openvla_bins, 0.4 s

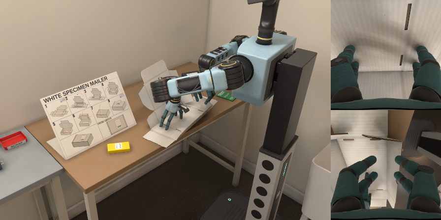R 207 -58 1751, -1 84 54, 82 32 -47, 33, tips 19 -25 131, 19 25 131, -19 25 131, -19 -25 131. L 33 58 1738, -11 80 59, -61 42 -68, 112, tips 19 65 132, 19 -66 131, -19 -66 131, -19 66 131. Base. Camera 991, 1 -85 -53

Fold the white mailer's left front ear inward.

134 137 117 128 128 128 76 128 128 128 128 128 128 128 128 128 128 128 128 128 128 128 128 128 128 230 128 128 128 128 128 128 128 128 128 128 128 128 128 128 128
